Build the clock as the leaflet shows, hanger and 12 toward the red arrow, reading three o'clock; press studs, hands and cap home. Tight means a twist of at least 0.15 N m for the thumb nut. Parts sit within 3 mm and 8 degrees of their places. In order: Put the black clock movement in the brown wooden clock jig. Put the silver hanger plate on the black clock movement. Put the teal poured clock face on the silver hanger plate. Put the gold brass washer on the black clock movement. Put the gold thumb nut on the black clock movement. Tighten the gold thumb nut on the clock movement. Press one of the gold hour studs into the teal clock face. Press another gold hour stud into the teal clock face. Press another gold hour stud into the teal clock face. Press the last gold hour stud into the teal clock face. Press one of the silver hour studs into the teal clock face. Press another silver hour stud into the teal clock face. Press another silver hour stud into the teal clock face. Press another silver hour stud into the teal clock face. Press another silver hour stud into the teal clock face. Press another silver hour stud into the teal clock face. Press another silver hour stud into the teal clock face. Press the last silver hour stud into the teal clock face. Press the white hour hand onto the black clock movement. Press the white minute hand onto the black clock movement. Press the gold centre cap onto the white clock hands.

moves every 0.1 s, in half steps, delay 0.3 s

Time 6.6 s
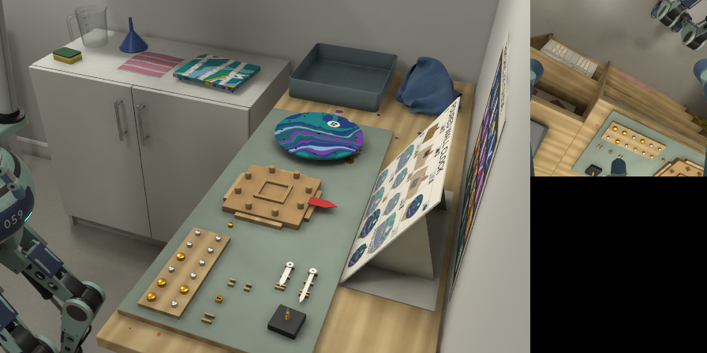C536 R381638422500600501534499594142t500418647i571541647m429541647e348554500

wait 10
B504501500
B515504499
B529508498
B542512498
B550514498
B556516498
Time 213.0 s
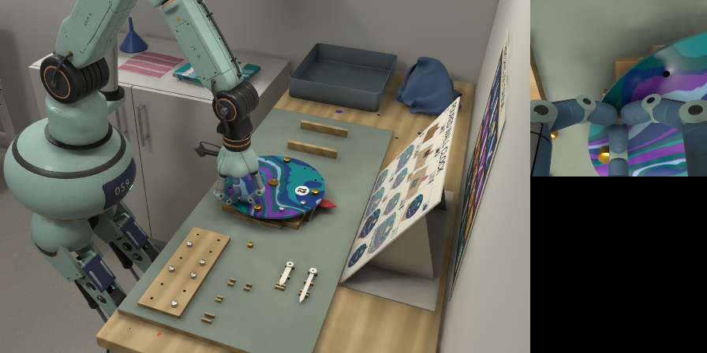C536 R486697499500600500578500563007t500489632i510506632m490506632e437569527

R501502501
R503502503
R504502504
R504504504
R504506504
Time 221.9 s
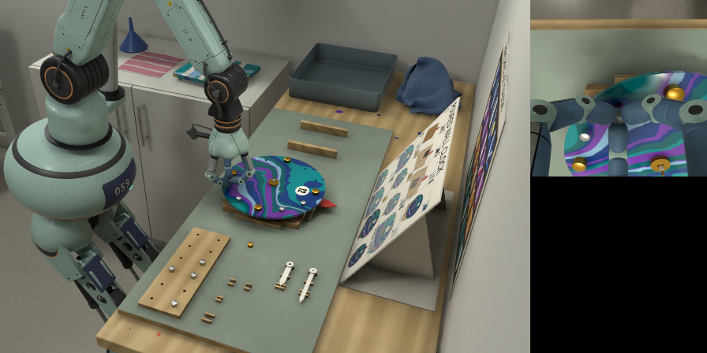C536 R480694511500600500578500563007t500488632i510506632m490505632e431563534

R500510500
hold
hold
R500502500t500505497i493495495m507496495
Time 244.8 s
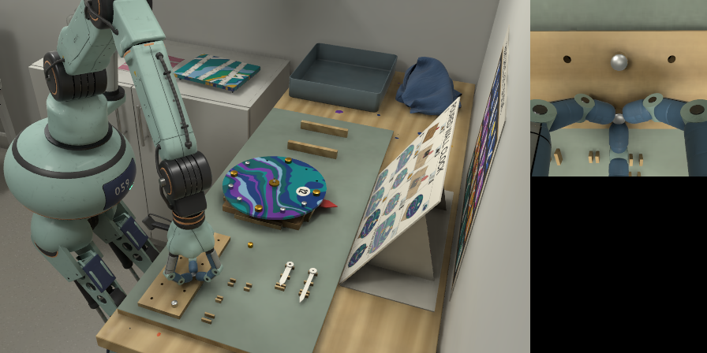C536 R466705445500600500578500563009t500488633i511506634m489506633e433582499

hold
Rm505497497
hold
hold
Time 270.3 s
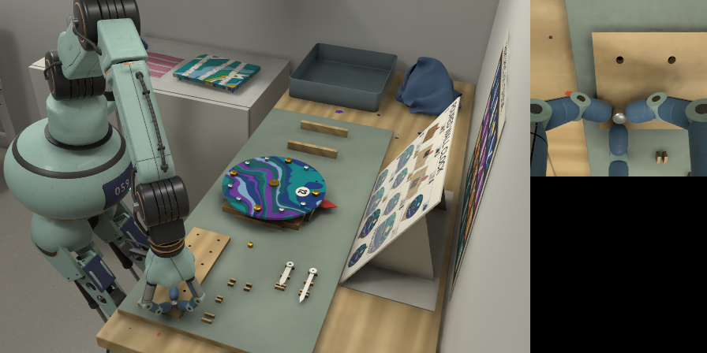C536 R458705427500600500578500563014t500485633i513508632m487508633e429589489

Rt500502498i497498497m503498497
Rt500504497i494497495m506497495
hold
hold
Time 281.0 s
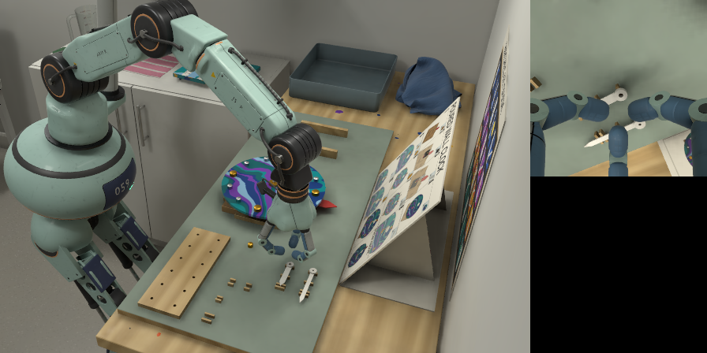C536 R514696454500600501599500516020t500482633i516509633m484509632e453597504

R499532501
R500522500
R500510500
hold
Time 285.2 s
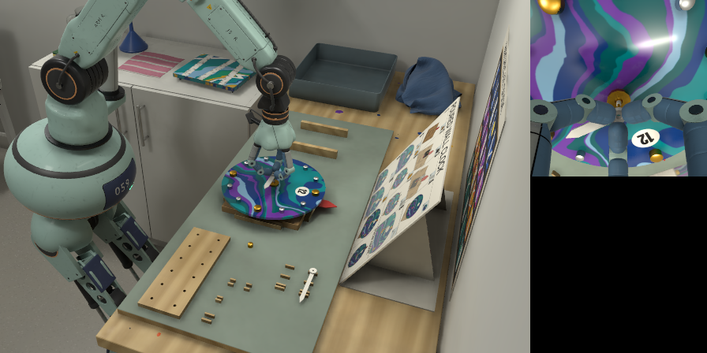C536 R506691515500600499599500516009t500488632i511506633m488506633e443571534

R499510499
R500512497
R501514499
R501514501
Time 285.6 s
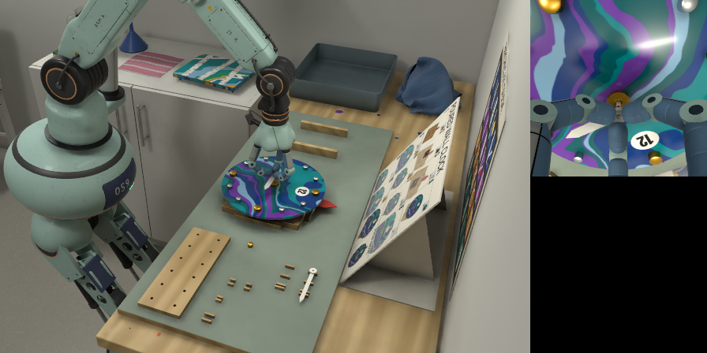C536 R506692515500600499598500518009t500488632i511506633m488506633e444572534

R499512501
R500510500
R500510500
hold
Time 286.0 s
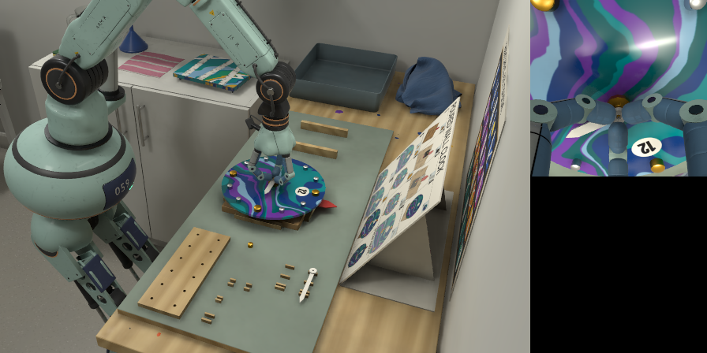C536 R507694515500600499598500518009t500488632i511506633m488506633e445573534

hold
R500506500
R500504500
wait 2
Ri491494494m511496492
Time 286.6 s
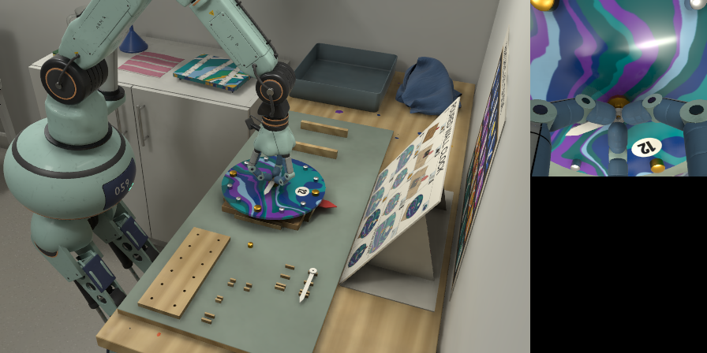C536 R507694515500600499598500518009t500488632i510506632m488506633e445573534

R501504501
R499504501
hold
hold
R497504500
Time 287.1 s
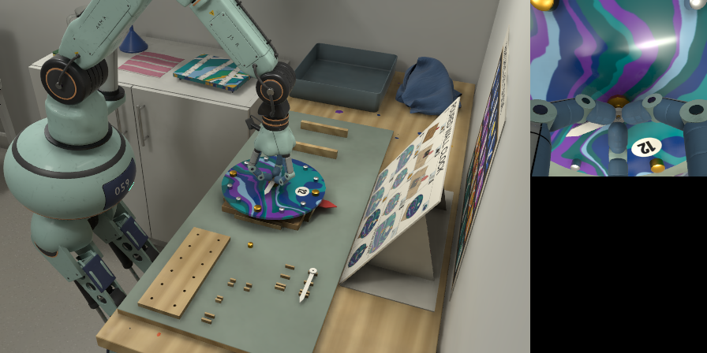C536 R507694515500600499598500518009t500488632i511506633m488506633e445573534

hold
R499504499
R500502497
R501500499
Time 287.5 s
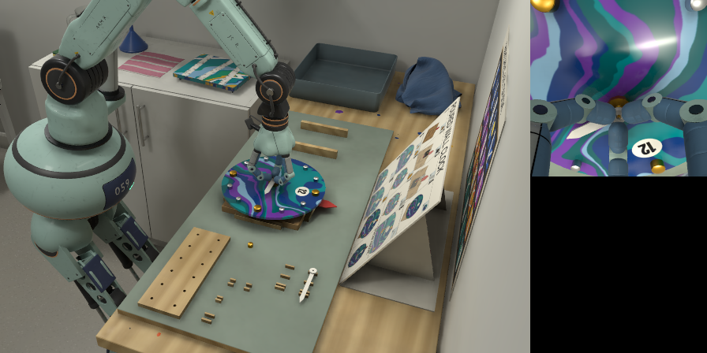C536 R506695515500600499598500518009t500488632i511506633m489507633e445573534

hold
R503500500
R501500501
hold
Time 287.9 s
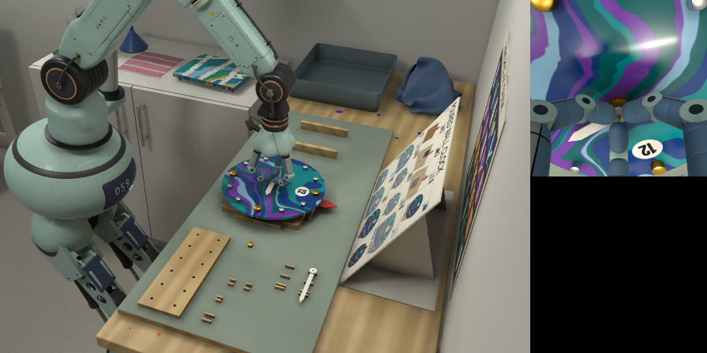C536 R506695515500600499598500518009t500488632i511505633m489507633e446573533

R500502500
R500504500
R500504500
hold
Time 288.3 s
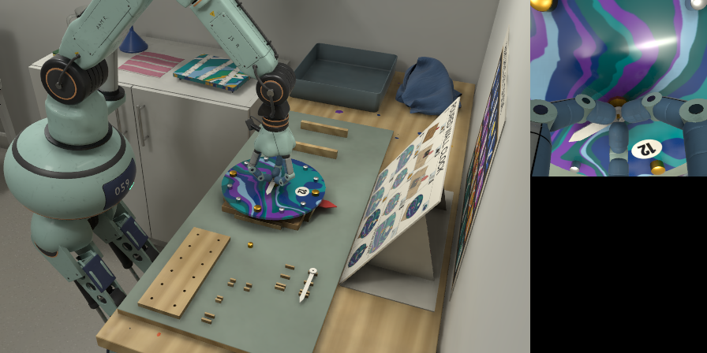C536 R507695515500600499598500518009t500488633i511505633m489507632e446573534

hold
Rt500512491i482492486m517491485
Rt500520484i474487474m525486473
Rt500523479i470485466m529484466
R500502500
Rm529483465
R500502500
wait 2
R500502500500506500500
R500502500500510500500
R500502500500508500500
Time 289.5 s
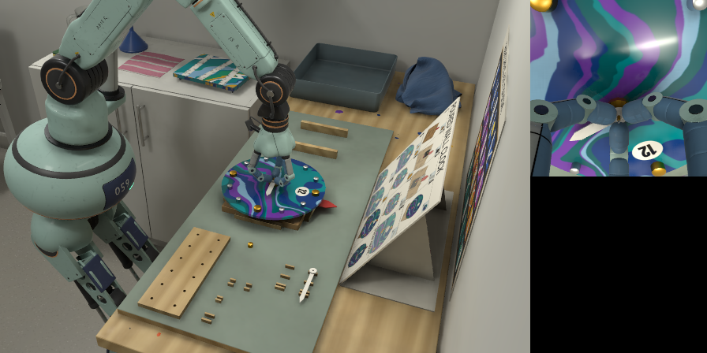C536 R506695515500600499598500518009t500489632i511506633m489507632e446573533

hold
hold
R500504500500504500500
R500506500500508500500
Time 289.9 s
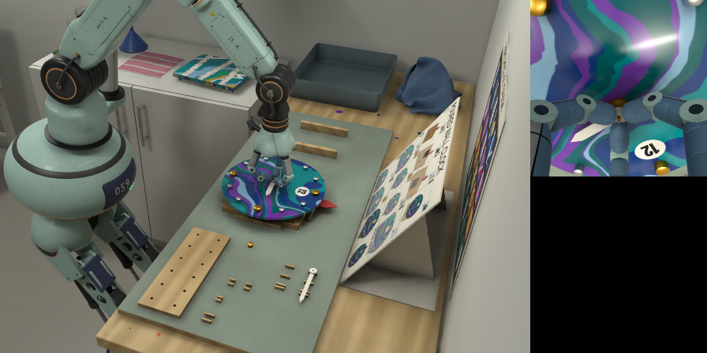C536 R506695515500600500599500513009t500489632i512505633m489507632e446573533

R500510500
R500516500
R500520500
R501524501i469484466m529482467
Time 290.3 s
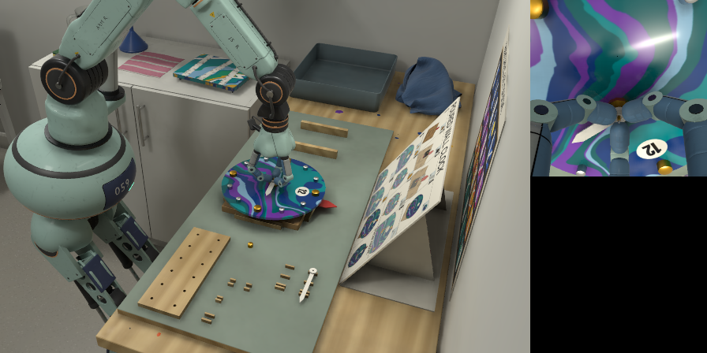C536 R506695515500600500600500510009t500489632i512505633m489507632e446573533

R501528501
R501530501
hold
R500530500
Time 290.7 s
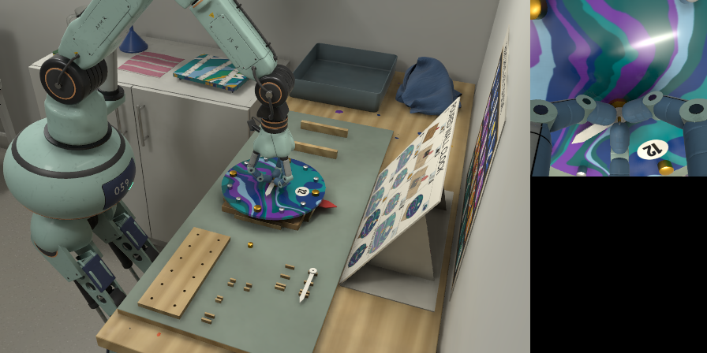C536 R506696515501600499600499509009t500489632i512505632m489507632e446573533

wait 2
R500524500
R500516500
R500510500
R500504500t500518485i475487476m524486477
R500502500t500507495i490495493m510494493
R500500500t500499500i501500500m499500500
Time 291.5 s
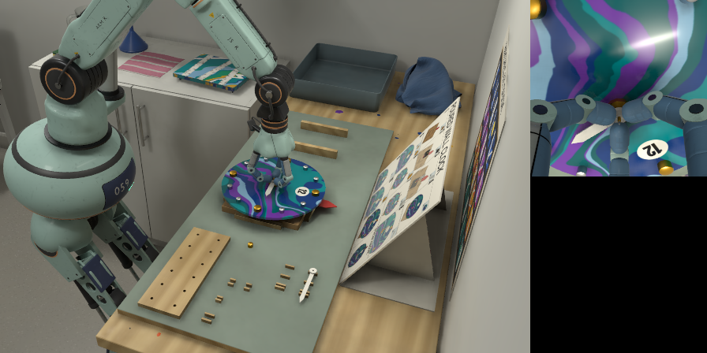C536 R506696515500600499600500509009t500489632i512505632m489507632e446573533

Rt500497500i502502500m497502500
Rt500495500i504503500m496503500
Rt500495500
Rm497501500
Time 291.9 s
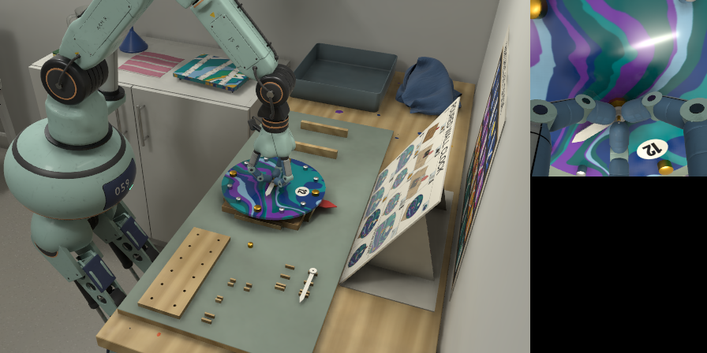C536 R507695515500600500600500509009t500488632i512505633m489507632e446573533

Rt500498500i501502500
hold
R500498500
R500488500
R501478496
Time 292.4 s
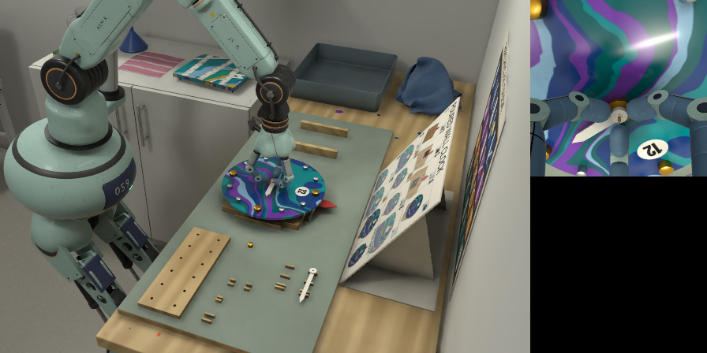C536 R506695515500600500600500509019t500483632i516508633m485509632e446573533

R507478479
R513482455500498500500
R520488433
R524494418500498500500
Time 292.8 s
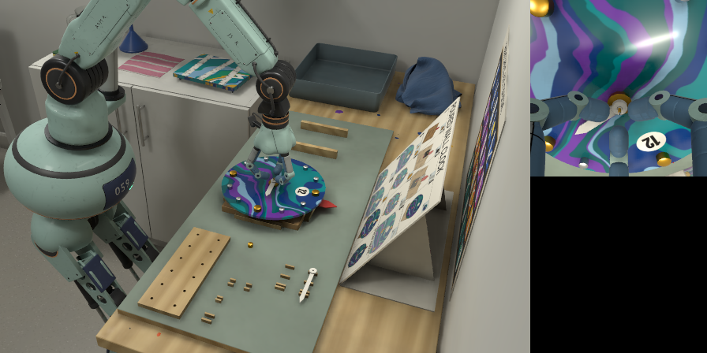C536 R507692513500600500600500509020t500482632i516509633m485509632e445572533

R527498409500498500500
R528500402500498500500
R528502399499496499500
R528502402
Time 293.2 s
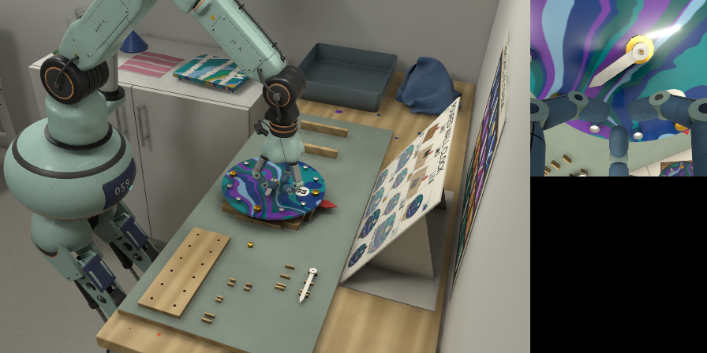C536 R512690496500600500599500511020t500482632i516509633m485509632e448577526

R528500402500498500500
R530502403500498500500
R530504403499498499500
R527508412499498499500
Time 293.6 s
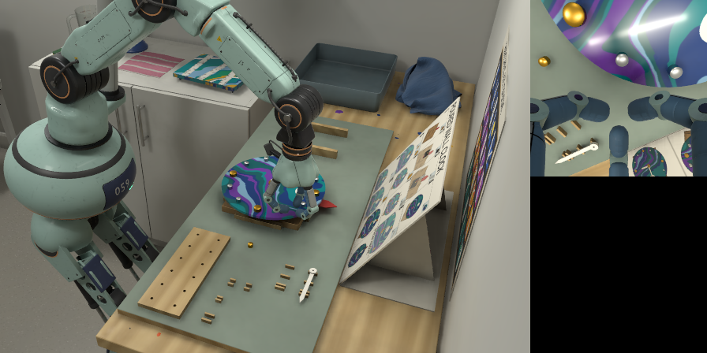C536 R518690475500600501599500513020t500482632i516509633m485509632e453588515

R523514428499498499500
R516522443499498499500
R511526463
R505526480
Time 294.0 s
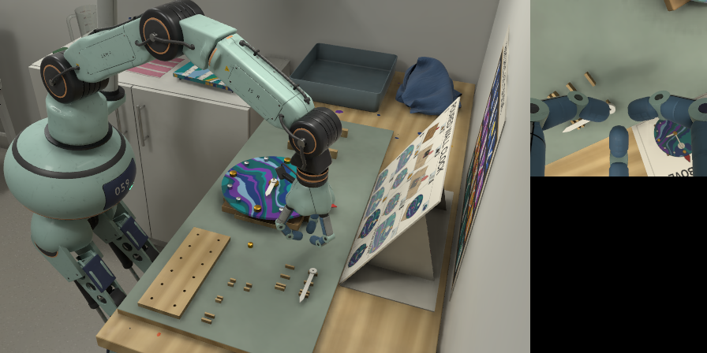C536 R524692456500600501599500515020t500482632i516509633m485509632e457603504

R503516491
hold
hold
hold
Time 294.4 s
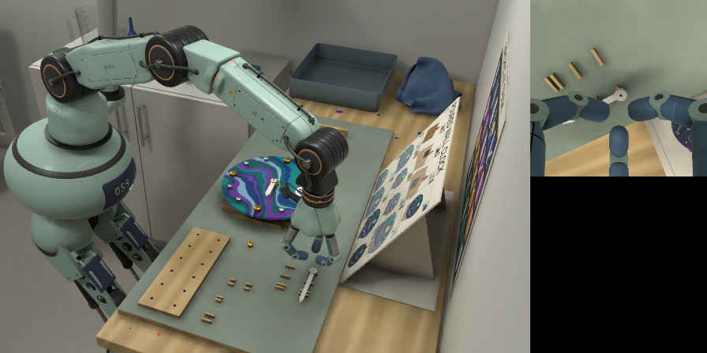C536 R526697450500600501599500515020t500482632i516509633m485509632e459611501

R501512504499498501500
R501524504
R503532503
R503536500
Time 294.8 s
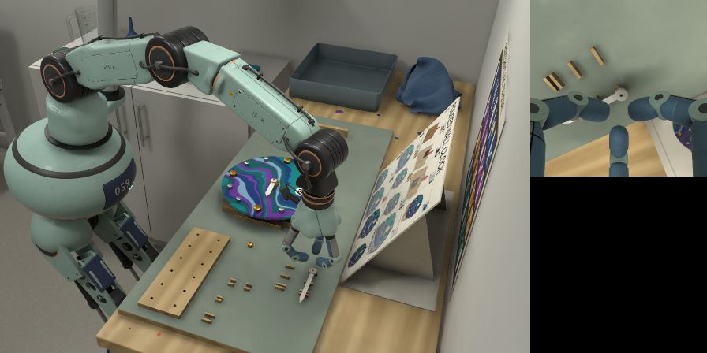C536 R526697450500600500599500516020t500482632i516509633m485509632e459611501

R500530500
R500522500
R500510500
hold
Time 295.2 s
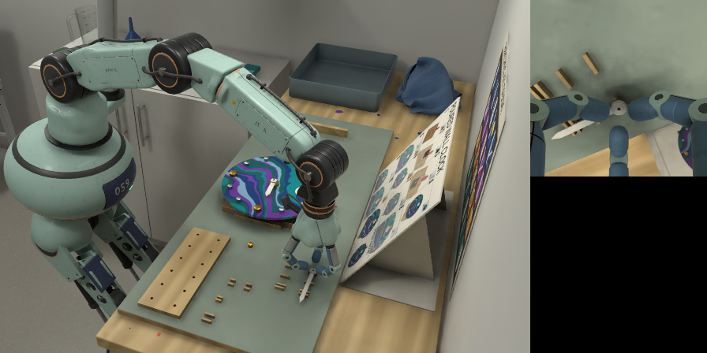C536 R526704450500600500599500516020t500482632i516509633m485509632e460614501

hold
Rt500505500i495498500m504497500
hold
Rt500505500i495497500
Rt500504500i495497500m504498500
